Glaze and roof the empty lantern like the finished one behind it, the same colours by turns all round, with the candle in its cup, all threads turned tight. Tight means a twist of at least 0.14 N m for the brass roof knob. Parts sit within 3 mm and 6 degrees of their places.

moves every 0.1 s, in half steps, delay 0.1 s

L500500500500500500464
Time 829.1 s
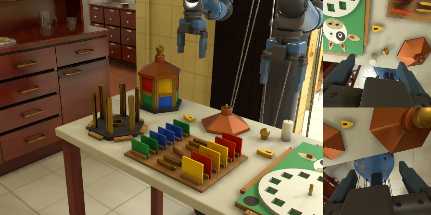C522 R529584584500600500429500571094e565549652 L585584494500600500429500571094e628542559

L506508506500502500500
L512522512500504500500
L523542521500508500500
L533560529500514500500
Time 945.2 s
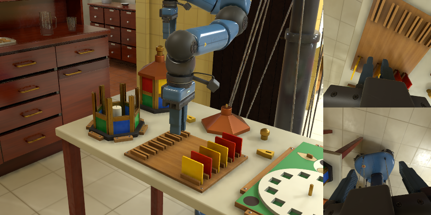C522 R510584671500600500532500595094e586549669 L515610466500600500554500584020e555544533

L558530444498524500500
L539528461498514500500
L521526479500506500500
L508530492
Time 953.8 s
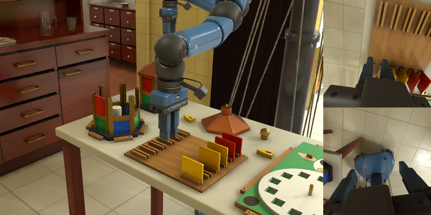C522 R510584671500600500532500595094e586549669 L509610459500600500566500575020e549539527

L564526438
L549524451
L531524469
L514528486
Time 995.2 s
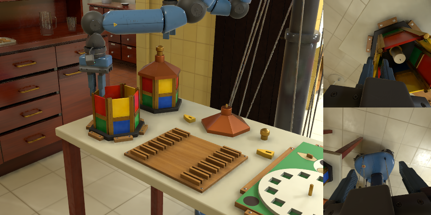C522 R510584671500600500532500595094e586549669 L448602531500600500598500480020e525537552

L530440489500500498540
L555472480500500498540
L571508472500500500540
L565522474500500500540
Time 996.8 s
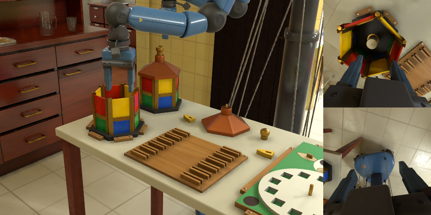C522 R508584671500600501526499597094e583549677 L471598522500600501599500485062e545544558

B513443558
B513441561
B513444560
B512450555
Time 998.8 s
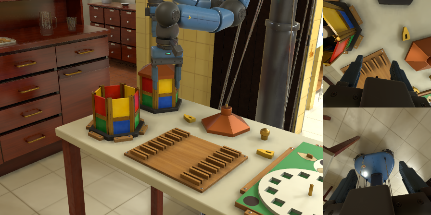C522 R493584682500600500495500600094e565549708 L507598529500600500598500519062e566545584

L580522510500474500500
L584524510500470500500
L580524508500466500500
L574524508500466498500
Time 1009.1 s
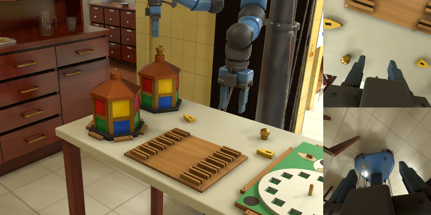C522 R493584682500600500495500600094e565549708 L559611514499600500418499557052e584550590

L594534487498480498500
L580530488498484498500
L558522492500490498500
L534510493500494500500
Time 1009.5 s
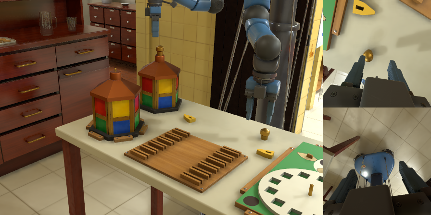C522 R493584682500600500495500600094e565549708 L581620511500600500410500543052e588550590

hold
L502500500
hold
hold
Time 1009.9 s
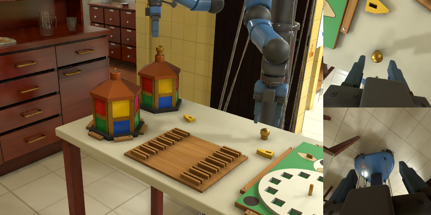C522 R493584682500600500495500600094e565549708 L584620511499600500409499541052e589550590

L498524500500500498500
L498548500
L500552502
L500542500
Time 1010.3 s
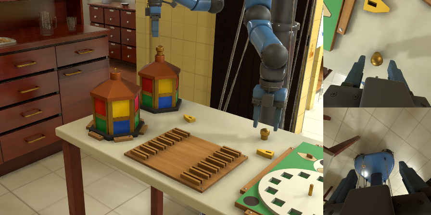C522 R493584682500600500495500600094e565549708 L584627511500600500409500541052e588550588

L500524500
hold
hold
L500498502500502500500
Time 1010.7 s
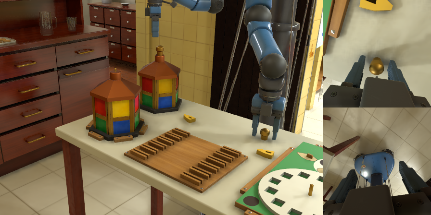C522 R493584682500600500495500600094e565549708 L584632511500600500409500541052e588549587

L500500500
hold
L500500500500500500460
L500498500500500500460
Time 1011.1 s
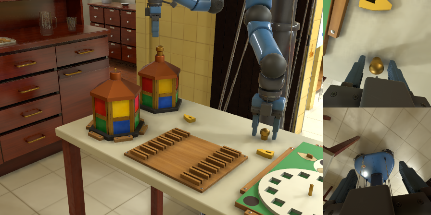C522 R493584682500600500495500600094e565549708 L584632511500600500409500542052e588549587

L500498500500500500460
hold
L500500500500500500460
L500500500500500500469
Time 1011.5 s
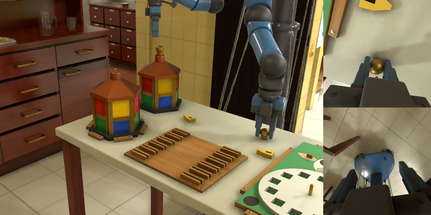C522 R493584682500600500495500600094e565549708 L584632511500600500409500542029e588549587

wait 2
L500494500
L500474500
L500448500
L500418500
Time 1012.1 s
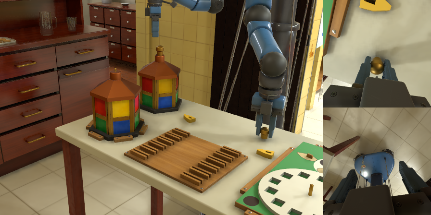C522 R493584682500600500495500600094e565549708 L583628511500600500409500542029e588550589

L494400504500498500500
L466404507500494500500
L436418508500488500500
L412440511502482500500
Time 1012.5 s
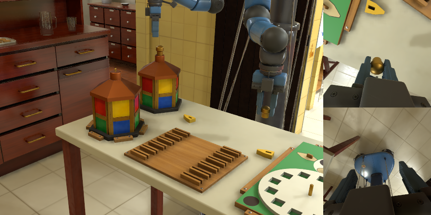C522 R494584682500600500495500600094e565549708 L579608512500600499408501539029e587550591

L396460513502478500500
L392470515500474502500
L392470515500470502500
L392470515500468502500
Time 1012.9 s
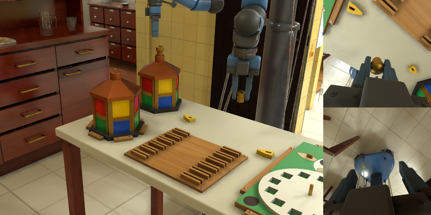C522 R493584682500600500495500600094e565549708 L556599515501600500402501522029e582550589

L392472515500466502500
L392472515500466502500
L392470515500464500500
L392470515500464500500
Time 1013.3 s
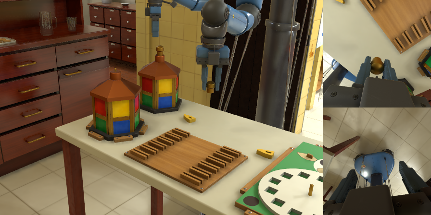C522 R493584682500600500495500600094e565549708 L536593518500600499400500500029e576548585

L392472515502464502500
L392472515502464502500
L392470515500464502500
L392470515498464502500
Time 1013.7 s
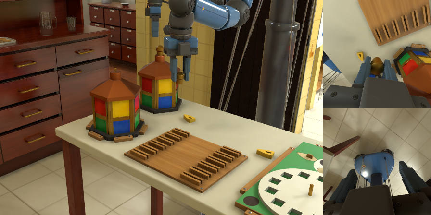C522 R493584682500600500495500600094e565549708 L509586521501600500405501470029e561542578

L394470515500466502500
L394468515500470502500
L394470515500472500500
L396472513500474500500
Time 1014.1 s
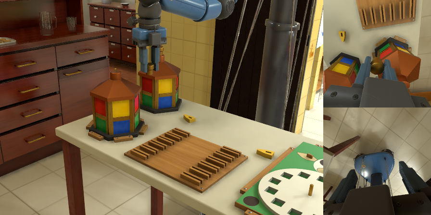C522 R493584682500600500495500600094e565549708 L485580525501600500415500447029e545532573

L402476513500478502500
L424486512500486502500
L450496507500492502500
L476500503
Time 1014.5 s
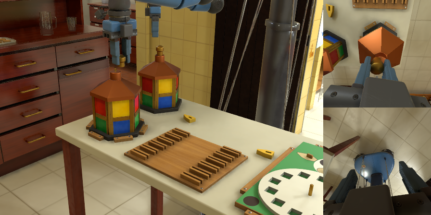C522 R493584682500600500495500600094e565549708 L466576527501600500423501436029e532521570

L494498502
hold
hold
L502500498
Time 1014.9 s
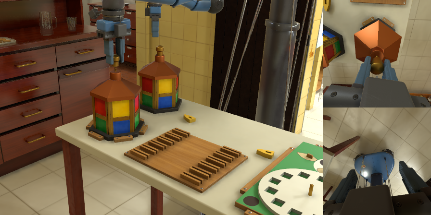C522 R493584682500600500495500600094e565549708 L464576528500600500424500435029e532520570

L500502496
L500504496
L502504498
L502508500
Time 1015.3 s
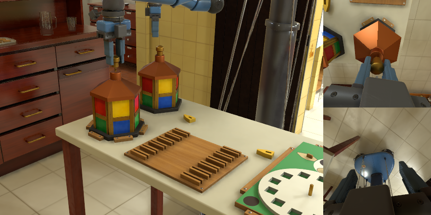C522 R493584682500600500495500600094e565549708 L464577527500600500424500435029e531520570

L500512500
L500516500
L500520500
L500522500
